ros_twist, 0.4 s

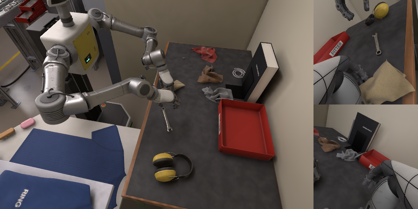R 695 -282 1071, 6 20 -98, 96 26 11, 50, tips 13 18 134, 25 83 136, 7 84 136, -11 84 131. L 648 -83 944, 0 1 -100, -71 71 1, 42, tips 13 -16 134, 25 -75 136, 7 -74 135, -11 -69 131. Base. Camera 775 -879 1820, -14 61 -78, 98 22 -1

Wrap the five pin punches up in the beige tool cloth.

right_twist: {linear: {x: 0.000, y: 0.000, z: 0.000}, angular: {x: 0.00, y: 0.00, z: 0.00}}
right_gripper: {position: 0.050}
right_thumb: {thumb_x: 0.000, thumb_y: 0.000, thumb_z: 0.000}
right_index: {index_x: 0.000, index_y: 0.000, index_z: 0.000}
right_middle: {middle_x: 0.000, middle_y: 0.000, middle_z: 0.000}
right_ring: {ring_x: 0.000, ring_y: 0.000, ring_z: 0.000}
left_twist: {linear: {x: -0.003, y: -0.014, z: 0.000}, angular: {x: 0.00, y: 0.01, z: -0.38}}
left_gripper: {position: 0.027}
left_thumb: {thumb_x: 0.000, thumb_y: 0.000, thumb_z: 0.000}
left_index: {index_x: 0.000, index_y: 0.000, index_z: 0.000}
left_middle: {middle_x: 0.000, middle_y: 0.000, middle_z: 0.000}
left_ring: {ring_x: 0.000, ring_y: 0.000, ring_z: 0.000}
cmd_vel: {linear: {x: 0.000, y: 0.000}, angular: {z: 0.000}}
